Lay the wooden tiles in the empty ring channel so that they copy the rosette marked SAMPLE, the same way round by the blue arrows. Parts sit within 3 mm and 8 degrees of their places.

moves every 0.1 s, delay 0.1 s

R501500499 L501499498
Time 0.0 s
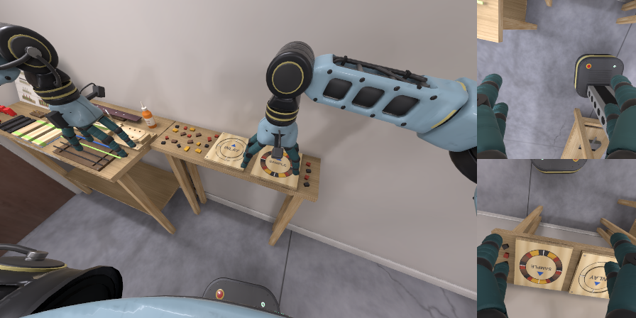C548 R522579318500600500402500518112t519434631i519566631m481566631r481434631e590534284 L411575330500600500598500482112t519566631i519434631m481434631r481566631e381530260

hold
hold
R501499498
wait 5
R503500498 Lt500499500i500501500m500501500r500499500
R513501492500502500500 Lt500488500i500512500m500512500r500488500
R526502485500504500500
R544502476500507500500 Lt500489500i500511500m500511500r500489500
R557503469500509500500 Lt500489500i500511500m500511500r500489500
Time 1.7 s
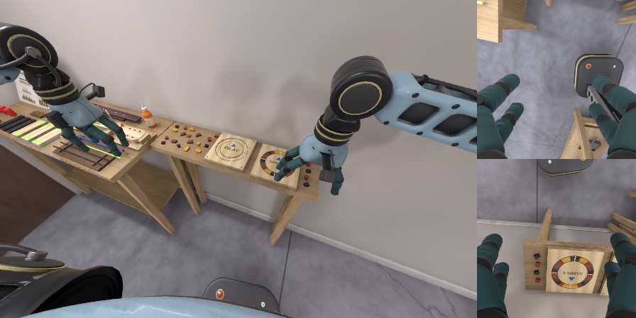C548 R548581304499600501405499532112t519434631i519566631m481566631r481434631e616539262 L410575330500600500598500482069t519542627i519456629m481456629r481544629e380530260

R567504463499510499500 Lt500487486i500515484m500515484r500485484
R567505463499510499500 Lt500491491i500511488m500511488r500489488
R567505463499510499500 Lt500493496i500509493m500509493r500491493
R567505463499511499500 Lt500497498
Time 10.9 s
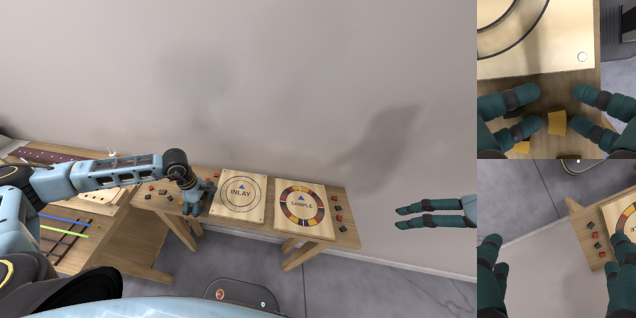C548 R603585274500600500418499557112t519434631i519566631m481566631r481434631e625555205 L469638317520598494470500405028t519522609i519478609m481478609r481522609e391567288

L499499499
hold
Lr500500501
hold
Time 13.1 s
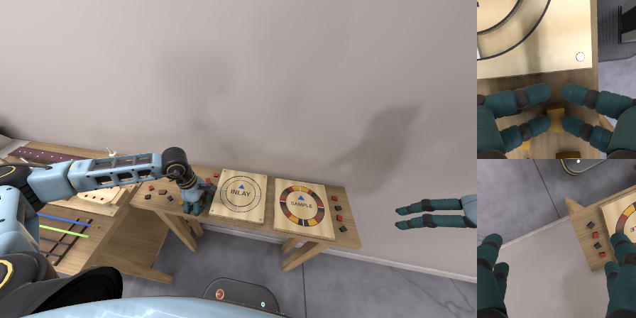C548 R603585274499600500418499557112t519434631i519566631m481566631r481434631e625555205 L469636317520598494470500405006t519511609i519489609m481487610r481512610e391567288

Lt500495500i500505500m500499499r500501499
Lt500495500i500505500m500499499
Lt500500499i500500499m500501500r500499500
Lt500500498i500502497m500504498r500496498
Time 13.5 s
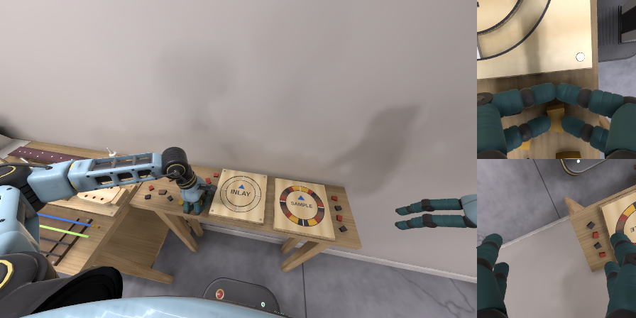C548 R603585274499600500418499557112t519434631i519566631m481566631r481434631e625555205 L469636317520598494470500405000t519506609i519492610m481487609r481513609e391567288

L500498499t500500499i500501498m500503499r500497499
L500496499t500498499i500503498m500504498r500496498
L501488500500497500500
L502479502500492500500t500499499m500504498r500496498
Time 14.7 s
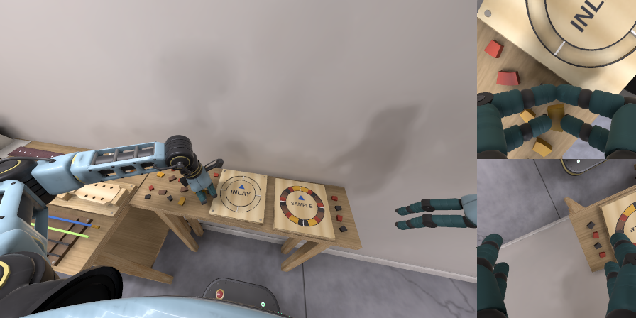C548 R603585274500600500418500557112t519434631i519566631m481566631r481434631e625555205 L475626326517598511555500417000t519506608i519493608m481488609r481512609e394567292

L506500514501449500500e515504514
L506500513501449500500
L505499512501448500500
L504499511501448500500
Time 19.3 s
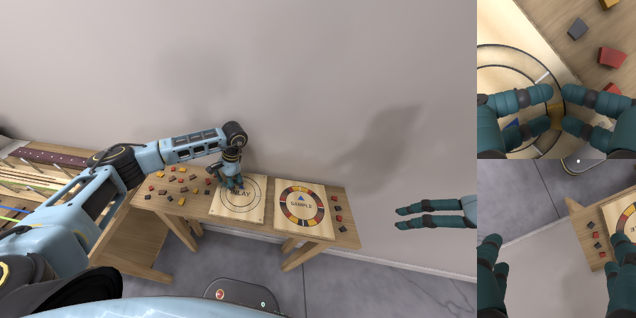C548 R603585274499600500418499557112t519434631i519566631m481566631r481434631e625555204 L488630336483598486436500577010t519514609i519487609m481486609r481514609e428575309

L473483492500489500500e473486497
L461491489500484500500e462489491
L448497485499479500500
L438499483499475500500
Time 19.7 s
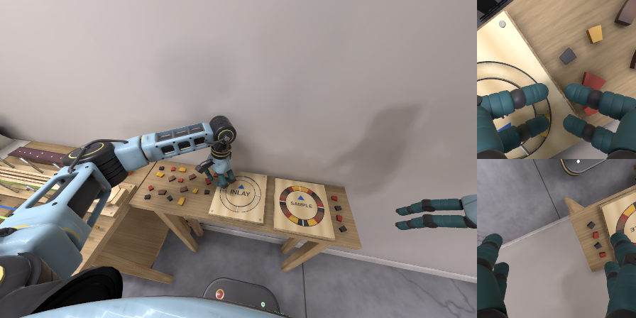C548 R603585274499600500418499557112t519434631i519566631m481566631r481434631e625555204 L477626333486598485424499565014t519515609i519485609m481485609r481515609e416571306

L433499482499472500500
L431499482499471500500
L431500482499471501500
L432499482499471501500
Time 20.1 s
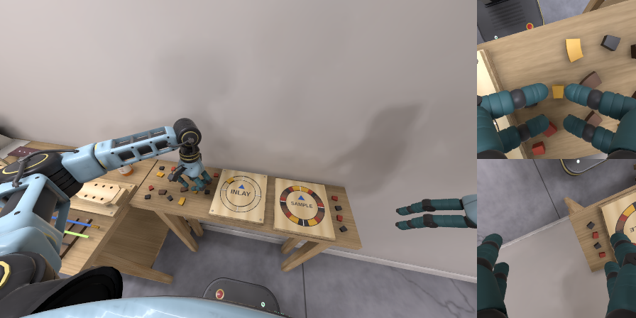C548 R603585274499600500418499557112t519434631i519566631m481566631r481434631e625555205 L454626327493598481407500537014t519515609i519485609m481485609r481515609e396568293

L432500482500471501500
L433500483500471500500
L435504484500472500500
L440508486500475500500
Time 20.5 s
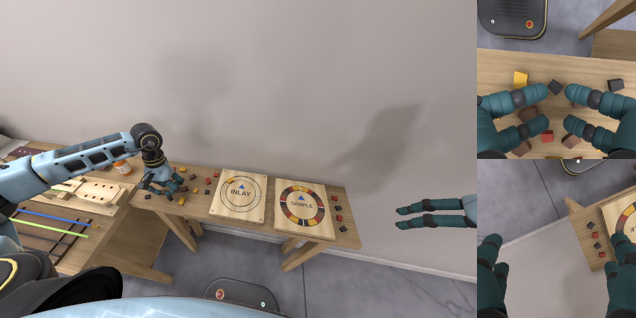C548 R603585274499600500418499557112t519434631i519566631m481566631r481434631e625555205 L431626322500598480400500503014t519515609i519485609m481485609r481515609e382561276

L451511489500480501500
L464511492500485501500
L479508495499491501500
hold
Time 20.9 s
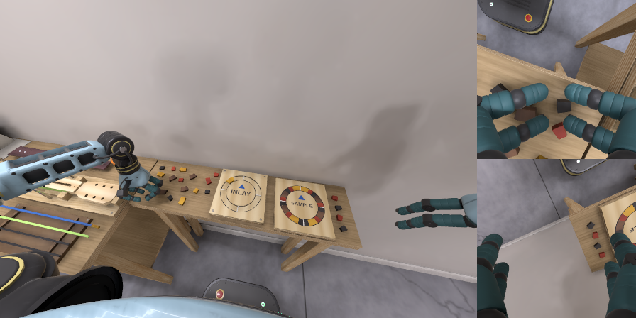C548 R603585274500600500418500557112t519434631i519566631m481566631r481434631e625555205 L418630319504598480402500483014t519515609i519485609m481485609r481515609e378556267

L497501498
hold
hold
hold
L500508499
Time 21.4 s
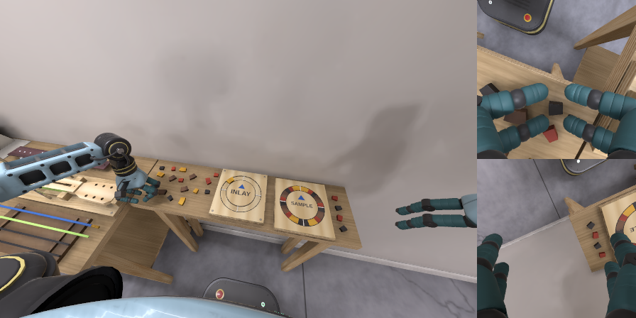C548 R603585274500600500418500557112t519434631i519566631m481566631r481434631e625555205 L417630319503598479402499482014t519515609i519485609m481485609r481515609e378556266

L500515499501499500500
L500517500
L500513499
L500507499500500500500
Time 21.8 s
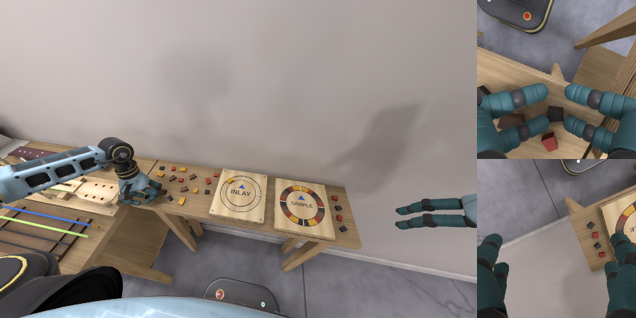C548 R603585274500600500418500557112t519434631i519566631m481566631r481434631e625555205 L417635319504598480402500481014t519515609i519485609m481485609r481515609e378557267

L500503499
hold
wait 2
Lt500495500i500505500m500505500r500495500
hold
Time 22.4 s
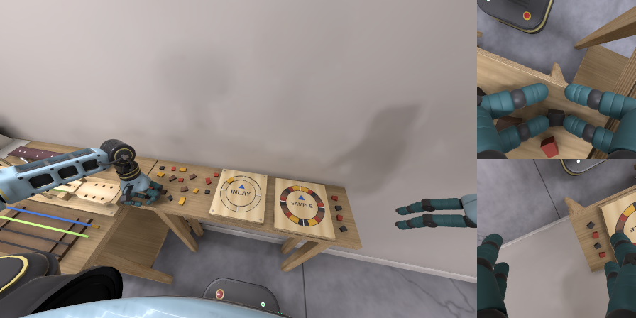C548 R603585274500600500418500557112t519434631i519566631m481566631r481434631e625555205 L417636319503598479402499481014t519515609i519485609m481485609r481515609e378557268

Lt500495500i500505500m500503500r500497500
Lt500495500i500505500m500499500r500501500
Lt500495500i500505500m500499499
Lt500495500i500505500
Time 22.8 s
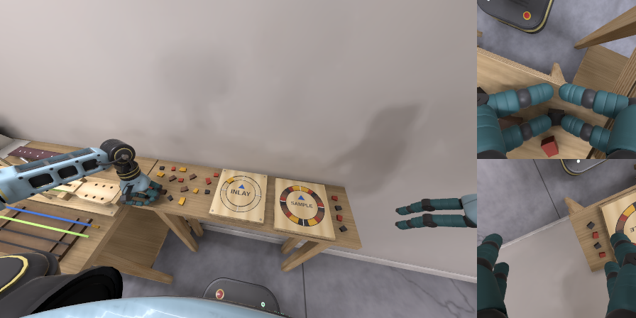C548 R603585274500600500418500557112t519434631i519566631m481566631r481434631e625555205 L417636319503598480402499481001t519508609i519491609m481487610r481513610e378557268

L500499499t500500499i500501499m500503499r500498499
L500497499t500500498i500501497m500504498r500496498
L503491498500502500500i500501497
L509481497500506500500t500498499i500504498m500505498r500495498
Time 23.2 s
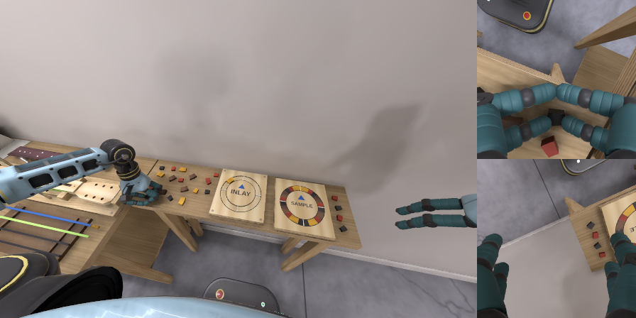C548 R603585274500600500418500557112t519434631i519566631m481566631r481434631e625555205 L417636319503598479402499481000t519507608i519493608m481488609r481512609e378557267

L520475495500514500500i500502500m500504499r500496499
L534474493500522500500t500499500i500502500m500503499
L548480491500531500500
L560488490499539500500
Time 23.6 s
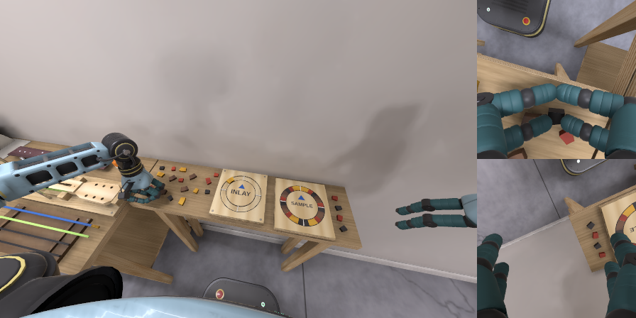C548 R603585274500600500418500557112t519434631i519566631m481566631r481434631e625555205 L425628317499598480400499500000t519506609i519493609m481488609r481512610e380558271

L568495490499545500500
L572499490499547499500e535526551
L574500490500548499500
L574500490500548499500
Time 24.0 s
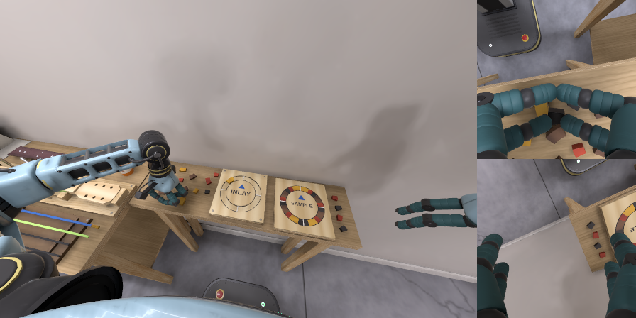C548 R603585274500600500418500557112t519434631i519566631m481566631r481434631e625554205 L448626314489598482414500550000t519506609i519493609m481488609r481512610e391567287

L575499491500547499500
L576499492500547499500e566510547
L575500493500546499500e569495544
L571502494500544499500e569487537
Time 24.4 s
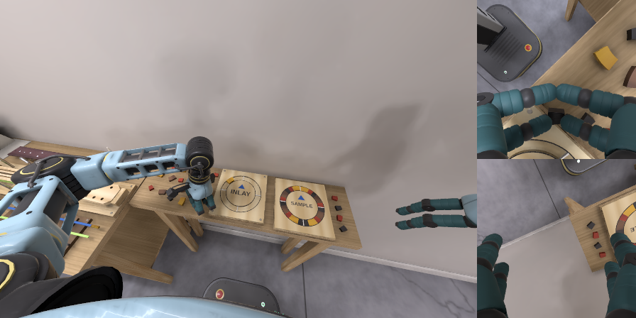C548 R603585274500600500418500557112t519434631i519566631m481566631r481434631e625554205 L474626311481598490455500589000t519506609i519493609m481488609r481512610e413572304

L561505495500538499500
L548508496501530499500
L532509497501520499500
L516506498
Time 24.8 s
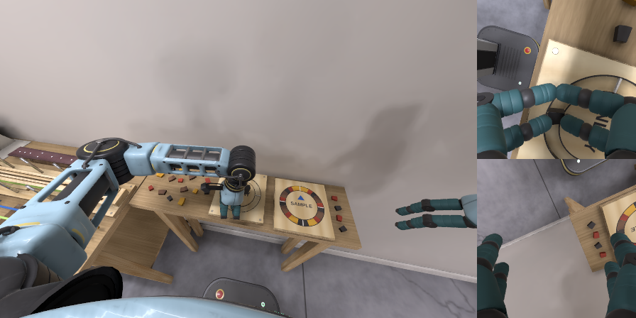C548 R603585274500600500418500557112t519434631i519566631m481566631r481434631e624555205 L494628310478597499497500600000t519506609i519493609m481488609r481512610e431570311

L505503499500504499500
hold
hold
hold
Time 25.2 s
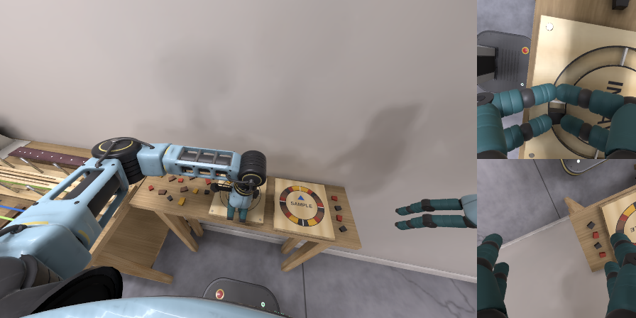C548 R603585274499600500418499557112t519434631i519566631m481566631r481434631e625555205 L497629310478598501504500600000t519506609i519493609m481488609r481512610e433571311

L498500499
L498501499500500500500
L498503499
L498504500
L498505500
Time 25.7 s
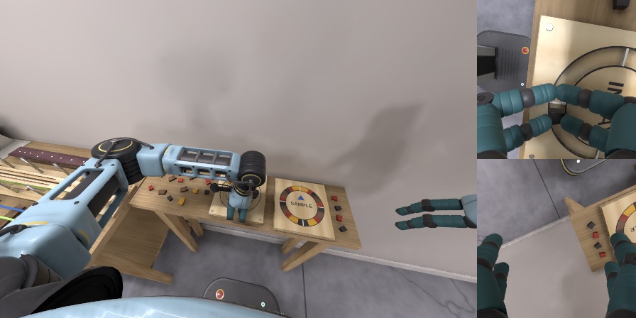C548 R603585274499600500418499557112t519434631i519566631m481566631r481434631e625555205 L497630310478598501504500600000t519506609i519493609m481488609r481512610e433571311

L499505500
L499504500
L499502501
L498501499500501500500
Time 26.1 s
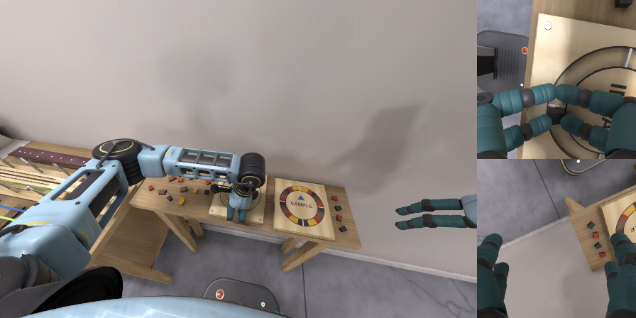C548 R603585274499600500418499557112t519434631i519566631m481566631r481434631e625555205 L497632310478598501504500600000t519506609i519493609m481488609r481512610e433571311

L498501498
L497501498500503500500
L497501500500504500500
L497501500
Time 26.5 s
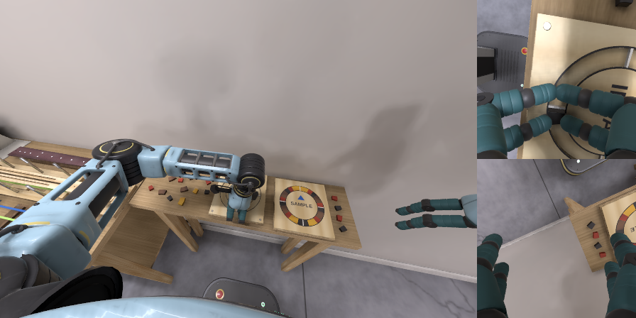C548 R603585274499600500418499557112t519434631i519566631m481566631r481434631e625555204 L497632310478598501506500600000t519506609i519493609m481488610r481512610e432571311

hold
hold
hold
Li500501499r500497498
L498499499t500503500i500497500m500501499r500500499
